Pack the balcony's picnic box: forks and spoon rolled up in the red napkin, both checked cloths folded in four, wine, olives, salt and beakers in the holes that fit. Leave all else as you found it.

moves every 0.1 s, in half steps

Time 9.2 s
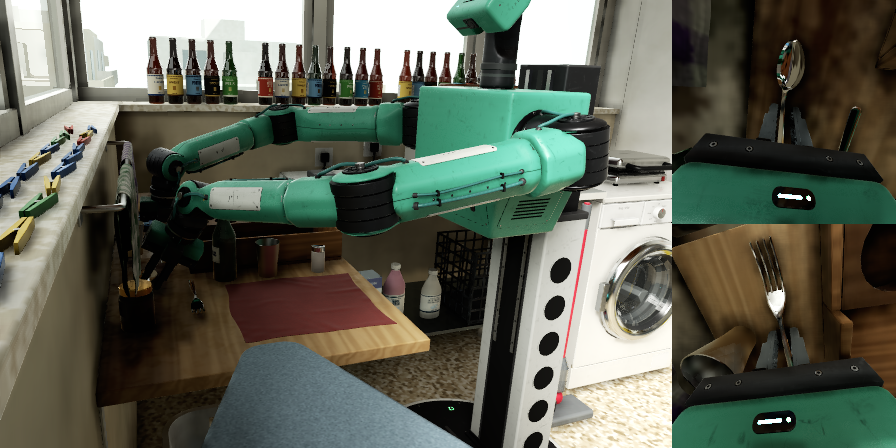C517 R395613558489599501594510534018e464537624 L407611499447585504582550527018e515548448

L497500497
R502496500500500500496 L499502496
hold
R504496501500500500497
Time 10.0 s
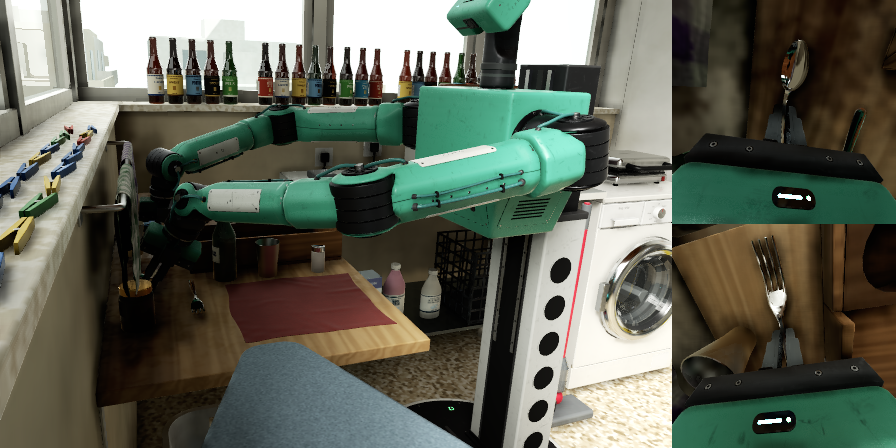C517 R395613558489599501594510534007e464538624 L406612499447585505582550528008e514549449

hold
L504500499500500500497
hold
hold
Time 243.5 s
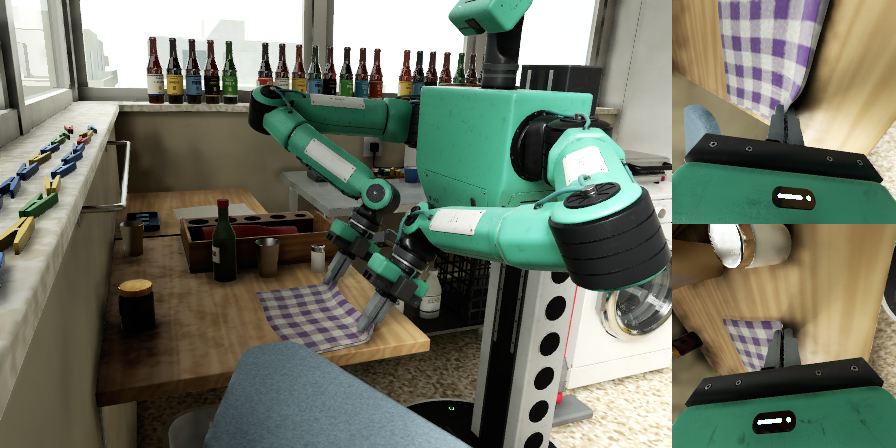C517 R501612511453586483581550529002e462524572 L516612458450584482579554529003e576541384

R507500506500500498505 L501500506500500498505
R501498504 L498498501
R498496501500500500510 L496498499500500500510
R494494501 L494494499
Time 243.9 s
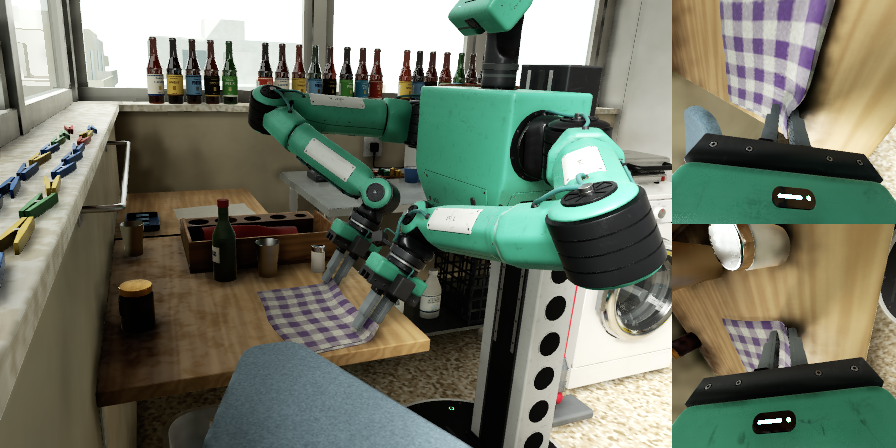C517 R501612511453587483581550529014e462524573 L515612458450585482580553529014e575540385

R496494501500500500503 L498496501500500500503
L500494502
R503494503 L503492503
R511492505 L511490505
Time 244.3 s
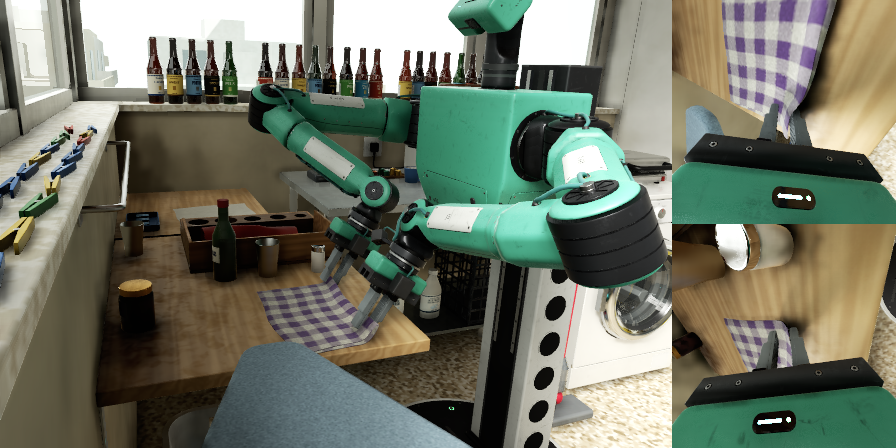C517 R501611511453587483581550529017e462523573 L515611458450585482580553529017e575540385

R519490508500500498500 L519490508500500498500
R522488509503500495500 L522488509501500494500
R522482509504500491503 L522482511502500490503
R522474509506500485500 L520474511506500485500
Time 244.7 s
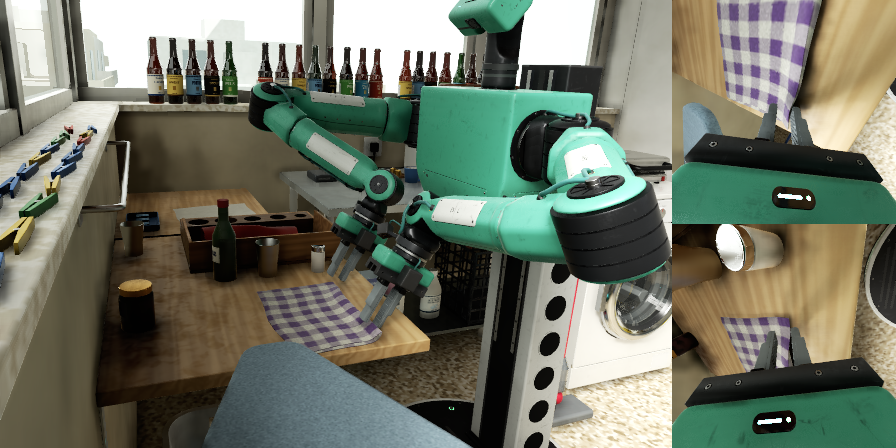C517 R505608512457589485584545531020e462522573 L520608459454587483582548530020e576539384

R521466509505500481500 L519466508508498481500
R513464507505506481500 L515464506510492482500
R505464503503512480500 L512466503512484484500
R500464498503518478500e496480534 L506470499512476484500
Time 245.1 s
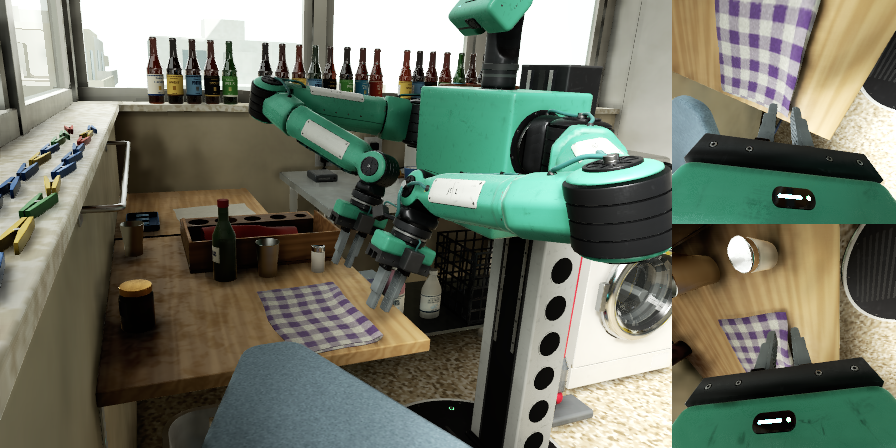C517 R507600513470595490591532526020e461518579 L522601460467594488585535540020e577533384

R495462497501520478503 L505468497514472483503
R489460493501520480500 L503468495514472483500
R483460492501520480500 L502470492514474485500e513476495
R485466492502518484500 L500474492511478486500e509484498
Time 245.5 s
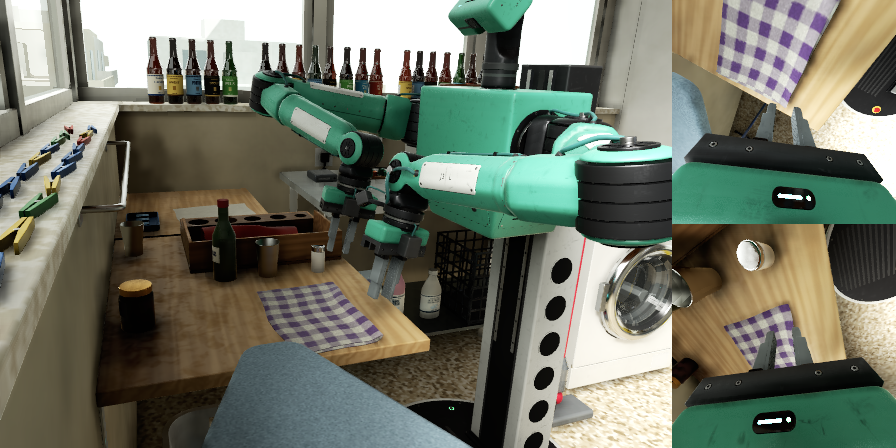C517 R504592511483598494598517512023e461515586 L523595458480598492578521559023e579528383

R487476495501512488500 L497480493509484490500e509492496
R493486496499506494500 L499490498505492495500e504496499
hold
hold
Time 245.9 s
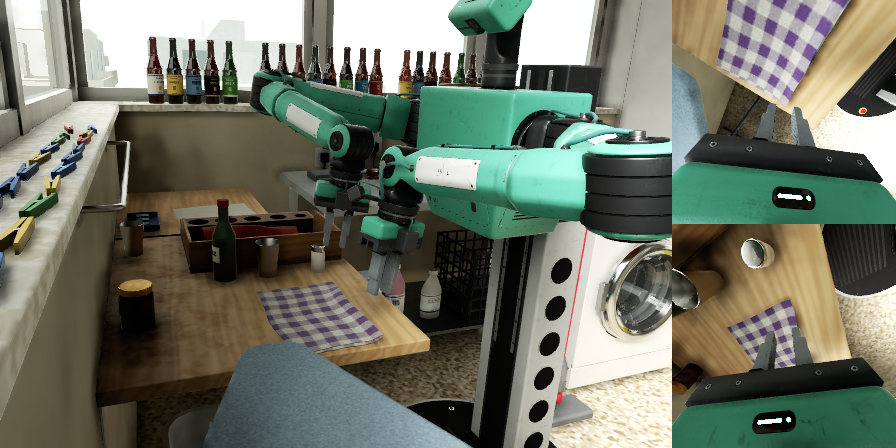C517 R503590510487599495599513508023e461514589 L522593457484599495575516564023e580527383

hold
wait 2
R501502502
hold
hold
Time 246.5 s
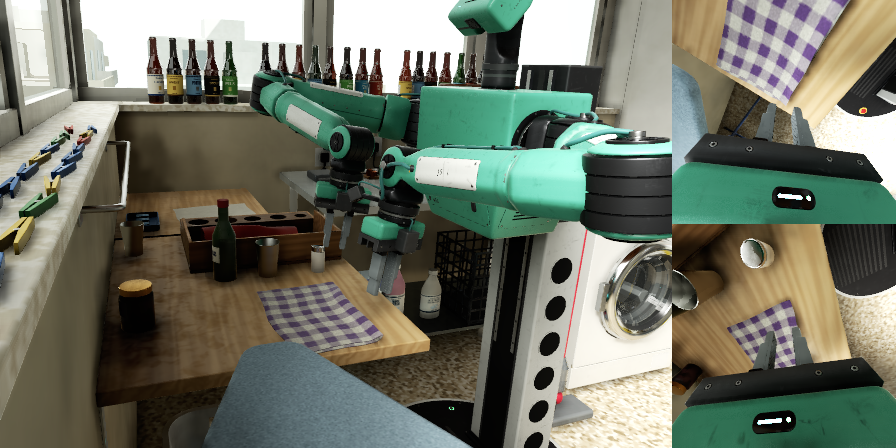C517 R503591510487599495599513509023e461515589 L522593457484599494575516564023e580527383

hold
R500502490500504498500 L505500497500494500500
R499506477501508496497 L506500491502486499503
R498512463501512494500 L509498486505476495500
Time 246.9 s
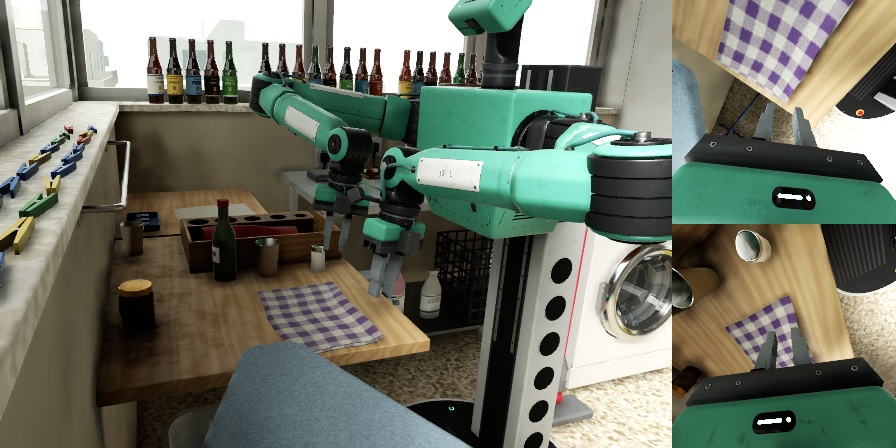C517 R503592507489599496599511505020e461516587 L523593456485599495571515569026e581527382

R498514454502516492497 L510498482505470495500
R501518453502518492500 L511498480505468495500
R502520455502518492497 L512498482505468495500
R502522457500518492500 L512498484506470493500
